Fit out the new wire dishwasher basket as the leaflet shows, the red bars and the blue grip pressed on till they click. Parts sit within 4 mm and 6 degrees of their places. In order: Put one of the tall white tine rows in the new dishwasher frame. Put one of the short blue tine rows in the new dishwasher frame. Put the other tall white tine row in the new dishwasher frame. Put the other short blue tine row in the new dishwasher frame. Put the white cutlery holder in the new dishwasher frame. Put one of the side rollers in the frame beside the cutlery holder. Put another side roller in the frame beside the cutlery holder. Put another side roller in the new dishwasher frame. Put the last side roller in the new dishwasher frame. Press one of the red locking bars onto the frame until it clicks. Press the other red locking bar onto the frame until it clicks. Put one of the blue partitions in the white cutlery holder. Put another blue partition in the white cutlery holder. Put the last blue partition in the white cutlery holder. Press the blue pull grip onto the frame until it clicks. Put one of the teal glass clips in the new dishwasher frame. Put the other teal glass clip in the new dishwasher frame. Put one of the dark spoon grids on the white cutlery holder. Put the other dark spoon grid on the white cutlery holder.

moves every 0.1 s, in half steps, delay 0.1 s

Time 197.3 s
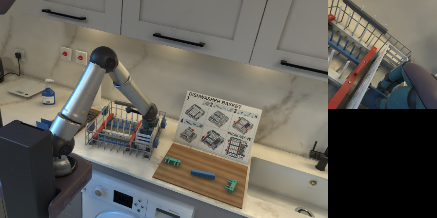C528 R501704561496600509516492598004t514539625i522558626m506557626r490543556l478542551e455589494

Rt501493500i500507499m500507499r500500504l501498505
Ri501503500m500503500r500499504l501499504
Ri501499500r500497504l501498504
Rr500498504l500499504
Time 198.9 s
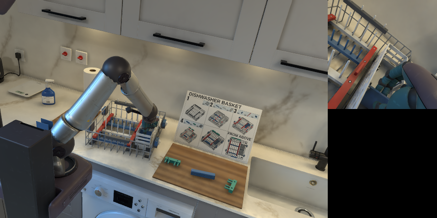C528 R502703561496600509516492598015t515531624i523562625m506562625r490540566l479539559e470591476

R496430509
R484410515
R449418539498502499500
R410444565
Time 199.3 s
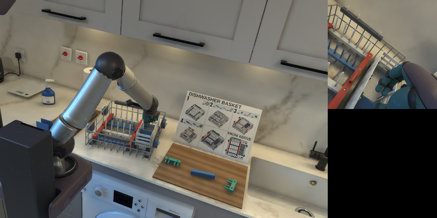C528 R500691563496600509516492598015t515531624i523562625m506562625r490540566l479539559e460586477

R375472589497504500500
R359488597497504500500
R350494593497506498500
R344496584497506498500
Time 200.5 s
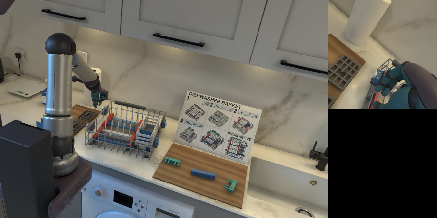C528 R424688590498600503525497597015t515531624i523562625m506562625r490540566l479539559e413582492

R331500443497506498500e408498447
R336498429497506498500e413500439
R341498415
R347500407497506500500
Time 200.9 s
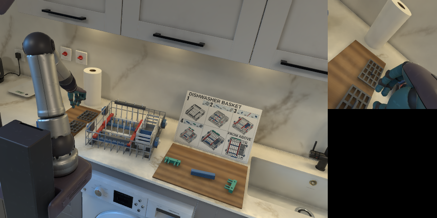C528 R397688580500600502528499596015t515531625i523562625m506562625r490540566l479539559e398581483

R356512402
R370526404497504500500
R405548427
R444560454498502499500
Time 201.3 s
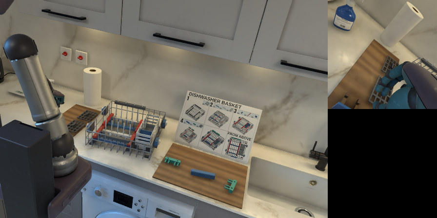C528 R375692565500600501530499595015t515531625i523562625m506562625r490540566l479539559e389582473

R477550481
R493528492
hold
hold
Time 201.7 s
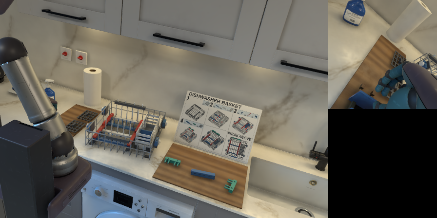C528 R372698563500600500531500595015t515531625i523562625m506562625r490540566l479539559e383585474

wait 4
R504498498
hold
hold
R503514500
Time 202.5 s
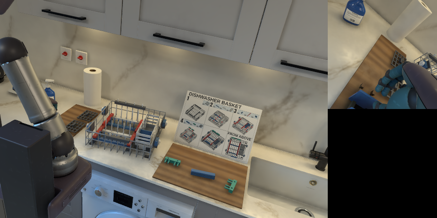C528 R372698563500600500531500595015t515531624i523562625m506562625r490540566l479539559e383585474

R503528500
R503538500
R503538500
R503534500
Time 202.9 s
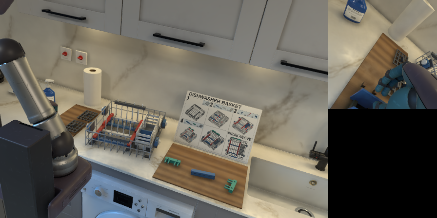C528 R372703563500600500531500595015t515531624i523562625m506562625r490540566l479539559e379588475

R503528500
R501516498
hold
hold
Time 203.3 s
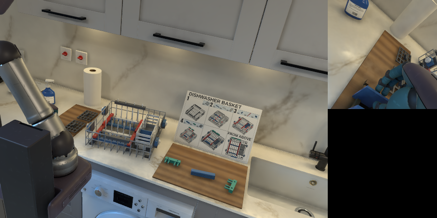C528 R372707563500600500531500595015t515531625i523562625m506562625r490540566l479539559e376590477

Rt500505500i500496500m500495500
hold
R501500498t500505500i500496500m500495500
Rt500505500i500495500m500494500
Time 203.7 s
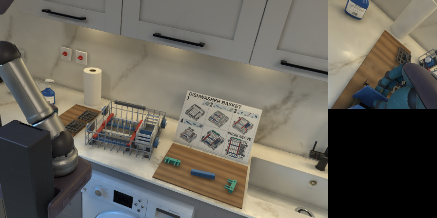C528 R372707563500600500531500595006t515536625i523558625m506557626r490540566l479539559e376590477

Rt500505500i500495500m500495500
Rt500505500i500495500m500495500
Rt500503499i500499500m500498499
Rt501513495i499495498m499494497r500500499l500500499
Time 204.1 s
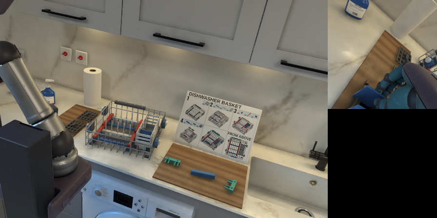C528 R372707563500600500531500595001t515538625i524554626m507554626r490540566l479539559e376590477

Rt503523490i498490496m499489494r500500497l500500497
Rt504529486i497487494m499486492l501500497
R501496498i497487494r500500497
R501486498i497486494m497485492r500500497l501501497
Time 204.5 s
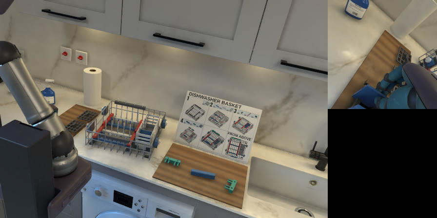C528 R372707563500600500531500595000t516540624i524553625m509553626r490540562l479539556e376590477

R501474498
R501464498i496487494r500500497l500500498
R502464497t502528487r500501497l500500498
R502472497
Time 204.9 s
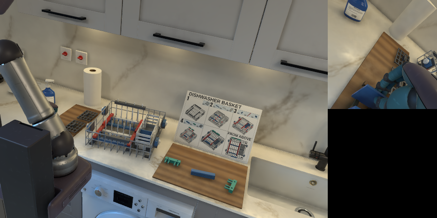C528 R372702563500600500530500595000t516540624i524553625m509553626r490540559l479540553e380587475

hold
Rt503528487r500501498l500501499
hold
hold
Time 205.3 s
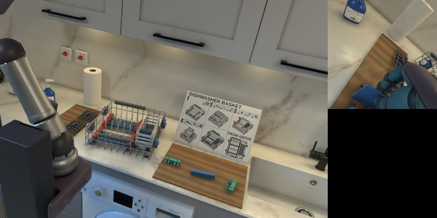C528 R372701563500600500531500595000t516540624i523553625m509553626r490541557l478541552e381586474

R503472500m496485491r499501499l500501499
R506442499
R520404500
R542384501
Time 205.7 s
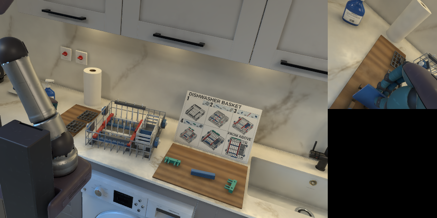C528 R373693563500600500530500595000t515540624i523554625m505553625r490542556l478542551e387583472

R575388506500498500500
R608406508
R639438510501496498500m500486492r500501499
R661466511501496498500
